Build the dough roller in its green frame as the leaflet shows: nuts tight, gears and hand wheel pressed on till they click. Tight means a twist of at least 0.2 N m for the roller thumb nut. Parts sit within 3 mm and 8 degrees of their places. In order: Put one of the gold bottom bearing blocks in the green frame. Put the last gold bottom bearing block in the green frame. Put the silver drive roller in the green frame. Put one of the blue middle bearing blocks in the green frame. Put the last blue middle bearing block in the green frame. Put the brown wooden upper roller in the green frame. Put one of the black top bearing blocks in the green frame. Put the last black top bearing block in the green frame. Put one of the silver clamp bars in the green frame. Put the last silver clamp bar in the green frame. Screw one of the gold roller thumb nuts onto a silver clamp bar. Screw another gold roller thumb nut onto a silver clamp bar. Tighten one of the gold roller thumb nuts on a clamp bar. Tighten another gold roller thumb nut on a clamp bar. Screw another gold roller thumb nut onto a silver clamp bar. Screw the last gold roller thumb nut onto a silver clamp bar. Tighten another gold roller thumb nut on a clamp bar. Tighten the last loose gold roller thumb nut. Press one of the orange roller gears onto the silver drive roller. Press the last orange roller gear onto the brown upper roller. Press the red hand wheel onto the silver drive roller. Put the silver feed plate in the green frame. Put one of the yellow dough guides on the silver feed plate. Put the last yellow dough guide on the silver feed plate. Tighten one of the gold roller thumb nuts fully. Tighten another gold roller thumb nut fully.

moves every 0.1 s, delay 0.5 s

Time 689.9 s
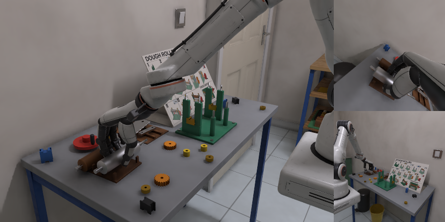C522 R466608436494600503415493551033t522540676i530594678m505594677r482593672l461593655e585483428

R530475537499502496500
R530476536499502495500
R532478536498502495500
R533480537498502495500
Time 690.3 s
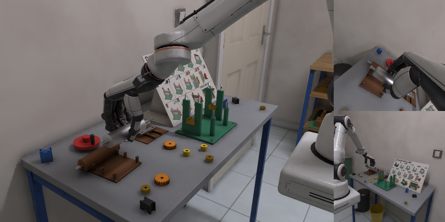C522 R473593445497600502415496553033t522539676i530594678m505594677r483593672l461593655e598478431

R534482537499502495500t499524493m501495498
R536485537499502495500
R537486536499502495500
R537487536498501494500
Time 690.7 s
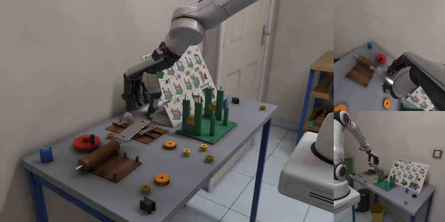C522 R486583460502600499417502556033t522539676i530594678m505594677r483593672l461593655e610474434

R537489536498501493500
R538490537499501493500
R538491536499501494500
R537498536498501495500
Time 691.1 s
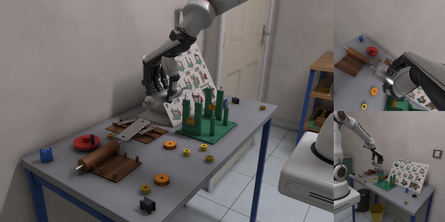C522 R502577475508600496419509558033t522540676i530594678m506594677r483593672l461593655e620473433

R534507537497500495500
R529517535496499496500
R523523530496499498500
R515522519498499499500
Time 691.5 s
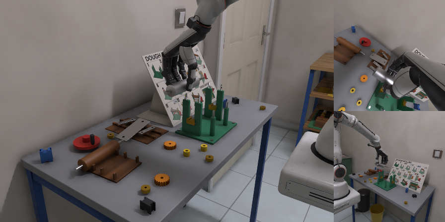C522 R518573491516598492421517559033t521540676i530594678m506594677r483594672l461593655e624473432

R507516508
R503508502
R502502501
R501499500
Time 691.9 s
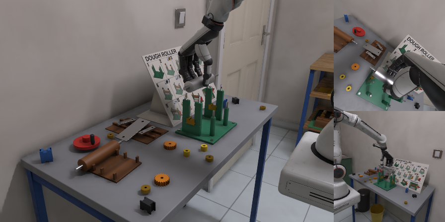C522 R532578505520597486421525557033t521540676i530594678m506595678r483594672l461593655e621473436

hold
hold
hold
hold
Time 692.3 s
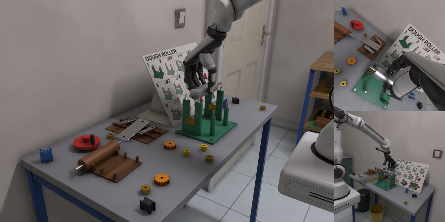C522 R535585509521597484421526556033t521540676i530594678m506595678r483594672l461593655e619473438

hold
hold
hold
R500505499501499499500
R500512498502498498500
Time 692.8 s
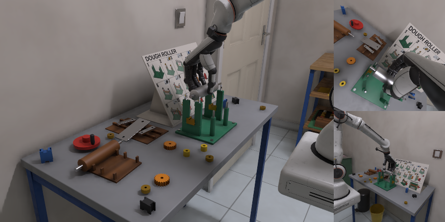C522 R535585509521597485421526556033t521540676i530594678m506595678r483594672l461593655e619473438

R501522498
R501527499
R501529499
R501528500
R501522500
R501516500t499518496i500490498m500496499r500497499
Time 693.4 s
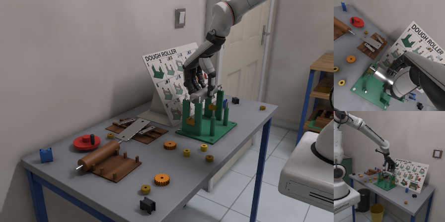C522 R535591508523596487421526555033t521540676i530594678m506595678r483594672l461593655e617474440

R501507499t500506499i500497500m500499500r500499500
R501502499t500499500i500501500m500501500r500501500l500501500
Ri500502500l500502500
Rt500499500i500502500m500502500r500502500l500503500
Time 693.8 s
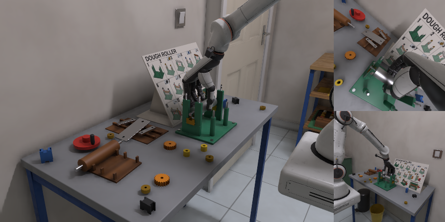C522 R535604508523596486421527555033t521540676i530594678m506595678r483594672l461593655e612475444

Rt500498500i500502500m500503500r500503500l500503500
Rt500494500i500505500m500505500r500506500l500507500
Ri500504500l500509500
hold
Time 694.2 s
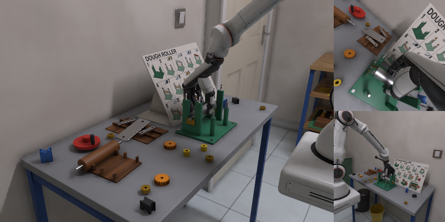C522 R535606508523596487421526555036t521538677i530595678m506596678r482595673l461594655e611475445

hold
R500490500
R497479501501501501500t500505500i500497500m500497500r500497500l500498500
R484471504502506503500t500507500i500494500m500492500r500495500l500492500
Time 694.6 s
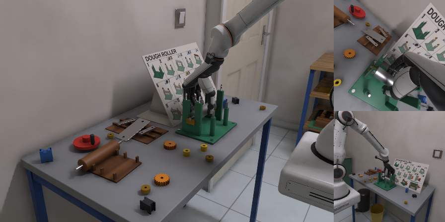C522 R535606508523596487421526555047t521533677i530600678m506601678r482601673l461602655e611475445

R471471506504511505500m500495500r500495500l500490500
R460470507505513506500t500505500i500494500m500495500r500495500l500495500
R457471505505514506500t500504500m500496500r500495500l500497500
R454477498504514507500t501507498i500496499m500498499
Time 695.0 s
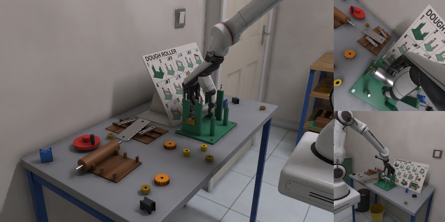C522 R534602509522597488421525556047t521532677i530600678m506601678r482601673l461605655e613475443

R452484490504513507500t500501500i500499500m500498500
R453494481503510507500t501505499i500496499m500499500
R454500474501508507500t501512497i500493498m500496499
R457504469500507506500t500501500i500499500m500499500
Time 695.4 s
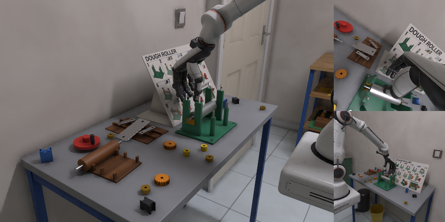C522 R521591511514599490429517569033t521539677i530593678m506594678r482595673l461596655e612475442

R458506468500507506500t499494501i500504501m500501500
R458507468500507506500t499491502m500502501
R458507469499506506500
R458506469499505505500
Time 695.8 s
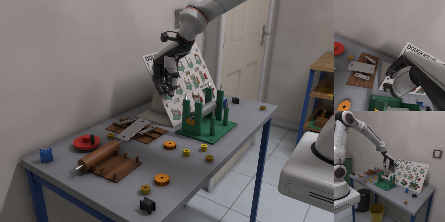C522 R497586505501600493443507582020t522548675i530587677m506590677r482592673l461595655e603477443

R458505469499505505500
R457505469500505505500
R457505470500504504500
R457505470499503503500
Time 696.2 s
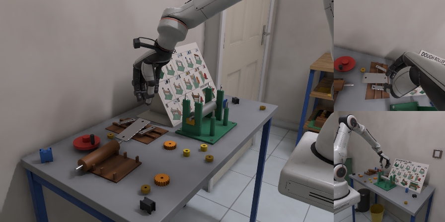C522 R477589491493600493452503587028t521542676i530591678m506591678r482592673l461595655e592481442

R456504471499502503500
R456504471499502503500
R456503471499502503500
R457503471
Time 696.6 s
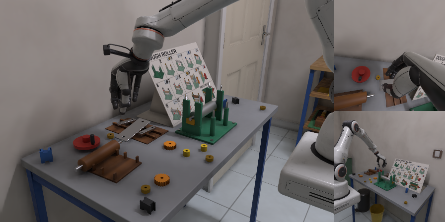C522 R457592478488599494458500591028t521542676i530591678m506591678r482592673l461595655e578488439

R456503471500501503500
R459504473499502503500
R462503476
R471502482500501502500
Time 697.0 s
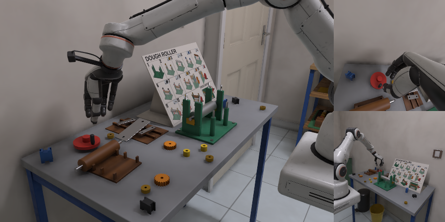C522 R437594466485599493462501592028t521542676i530591678m506591678r482592673l461595655e563499435

R479501486
R488499492499500503500
R495499497
R499498499
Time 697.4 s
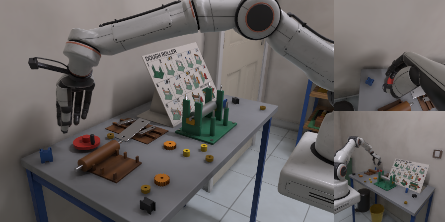C522 R419596454483598493464501593028t521542676i530591678m506591678r482592673l461595655e549518430

R500498500
hold
R501499500500500500500
hold
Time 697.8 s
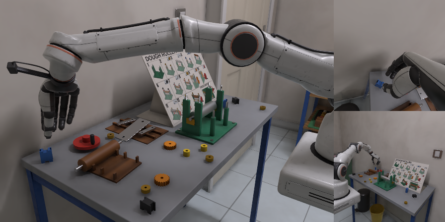C522 R412597450481598493465500594028t521542676i530591678m506591678r482592673l461595655e544528428

hold
R502499501
hold
R502498501
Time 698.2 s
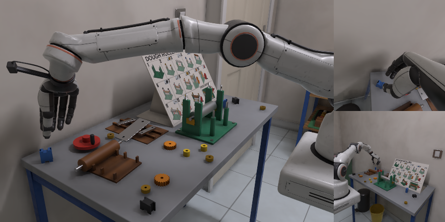C522 R411597450481598492465500594028t521542676i530591678m506591678r482592673l461595655e544529428

R503498502
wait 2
R501498500
hold
R501501500
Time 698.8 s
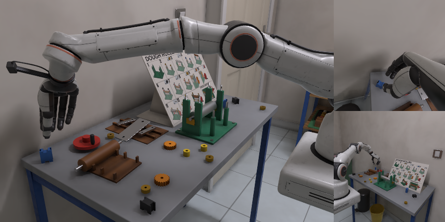C522 R411597450481598492465500594028t521542676i530591678m506591678r482592673l461595655e544528429

R499506499
R496513498
R493521498
R492525498
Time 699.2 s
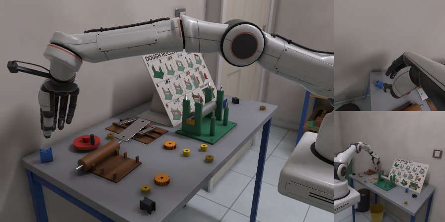C522 R412596450481598492465500594028t521542676i530591678m506591678r482592673l461595655e544528429

R494523498
R497519499
R500515500
R501512500t500503500i500497500m500496500r500496500l500495500
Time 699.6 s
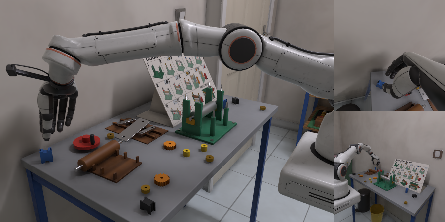C522 R410601450481598492465500594028t521542676i530591678m506591678r482592673l461595655e542535428

R502507500t500504500i500496500m500495500r500495500l500494500
Rt500504500i500495500m500495500r500495500l500494500
Rt500503500i500495500m500495500r500495500l500496500
Rt500503500i500495500
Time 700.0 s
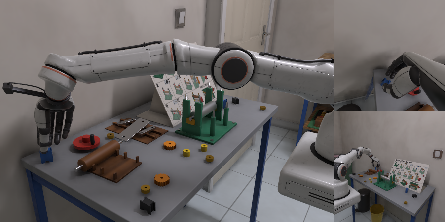C522 R407611449481598492464500593028t521542676i530591678m506591678r482592673l461595655e540543428

Rt500503500
Rt501508498i500496499m500498499r500496500l500496500
Rt502520493i499491496m500495497r500496500
Rt503526490i499487494m500493496
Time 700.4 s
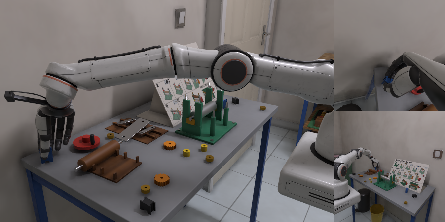C522 R407614449481598492465500593019t521546676i530587678m506586678r482587673l461588655e540543428

Rt502522492i499488495m500494497
Rt502522492i499485495m500492497r500499500l501498500
Rt502524492i499483495m501490497r500499500
R501498500m501491497
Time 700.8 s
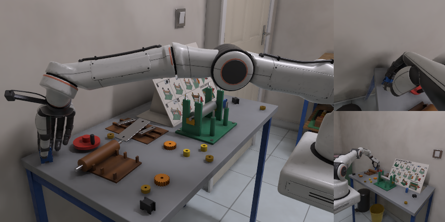C522 R407614449481598492465500594015t522548676i530584678m506584678r482582673l460585655e540543428

Rt501523492
Rt501520493i500486495m500492497
R502499500t501518494i500488496m500493497
Rt501515495i500489496m500494497
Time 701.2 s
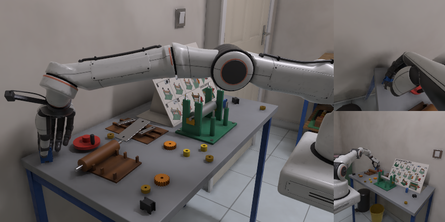C522 R407614449481598492465500594013t522550675i529585678m505584678r482580673l461582655e540543428

R503493501500501500500t500514496i499490497
R506484502t500513496
R513479506500502501500m500495498
R523482511500504501500i500491497
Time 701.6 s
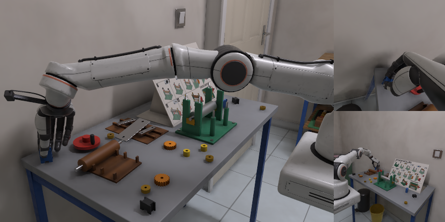C522 R407614449481598492465500594013t522550676i530584678m506584678r482579673l461581655e539543428

R528485514500506500500
R533484516500507500500
R541480520500508500500t501513496i500492497
R546477523500509499500
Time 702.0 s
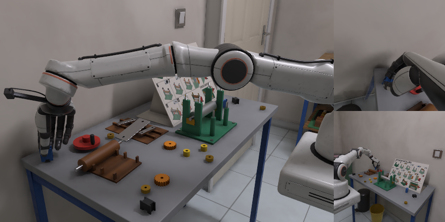C522 R408610449480598493466500594014t521549676i529584678m506583678r482579673l461581655e541536428

R546477524500509499500
R546478523500509499500
R546477523500510499500t501515495i499491497
R547477523500510499500
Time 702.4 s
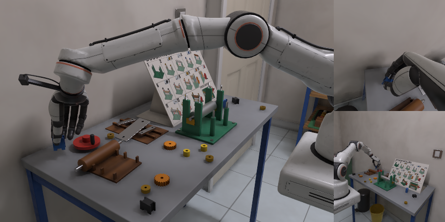C522 R421603456478597494474500597014t521549676i530584678m505584678r482579673l461581655e551514430

R547479523500510499500
R546481524500509498500t501516495i499490497
R546482526500509498500m501494498
R547485527500509498500
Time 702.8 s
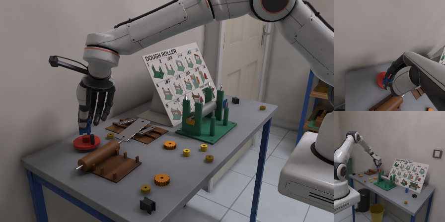C522 R441594465477597497487500599014t521549676i530584678m505584678r482579673l461581655e565498433

R547487527500509499500
R546489527501509499500
R547491529501509498500
R547493529500509498500
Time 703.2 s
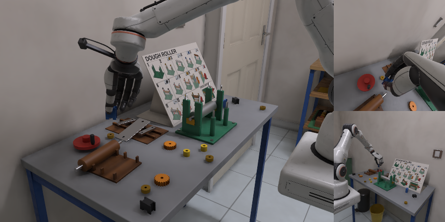C522 R461585475476597500501501600014t521549676i529584678m505584678r482579673l461581655e579487435

R547494530500509498500t500515496m500495498
R547494530501509498500
R547494530501509498500
R547494529501509498500
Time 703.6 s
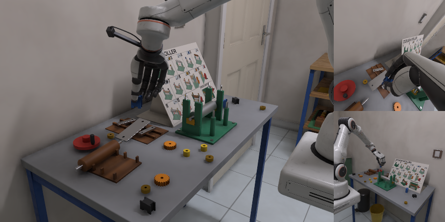C522 R481580487476597503514500599014t521549676i529584678m506584678r482579673l461581655e593480437

R546494529501508498500t501513496i500492498
R546494530501508498500
R546494530501509499500t501512496
R547494529501509499500t501511496i500493497m500496498
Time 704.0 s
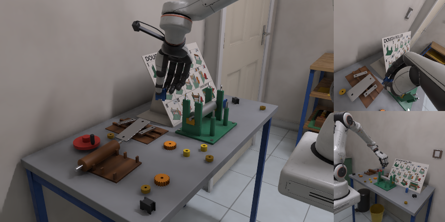C522 R501578499478597506527500596014t521549676i529584678m506584678r482579673l461581655e605476437

R546494529501509498500t500510497
R545494529501509498500i500494498
R543494528501508498500t501515496i499492498m500495498
R534498522501506498500t502518495i499491497
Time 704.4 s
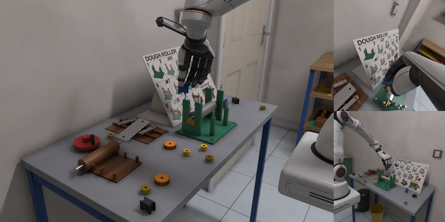C522 R521576511480598509538499593014t521548676i530584678m506584678r482579673l461581655e615474436

R520506513501504499500i499490497m500494498
R507508506t501517495i500489497r500499500l500499500
R502505503501501499500t501515496
Rt501514496i500490497
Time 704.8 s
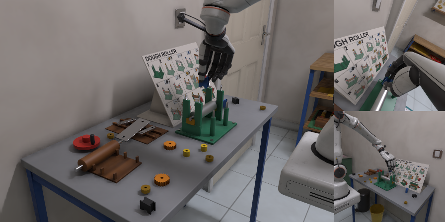C522 R541574523482598511549499587014t521548676i530584678m506584678r482579673l461581655e623473433

R501500501501501499500t501513496i499492497
Rt501511496i499493497m501495498
Rt501510498i500494498m501496499
Rt500509497
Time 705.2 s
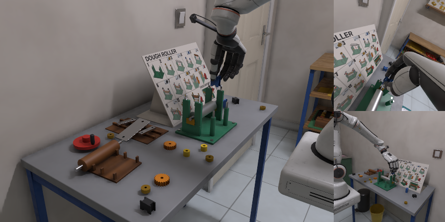C522 R549576528483598513553498585014t521549676i530584678m505584678r482579673l461581655e623473434

Rt501512497i500493498m500495498
hold
Rt501511497i499494498
Rt500510497m500496498
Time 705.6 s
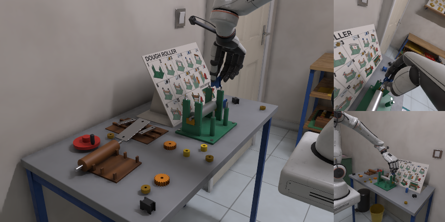C522 R549577529484598514554497584014t521548676i529583678m506583678r482578673l461580655e622473434

R500500499
hold
R500500499
hold
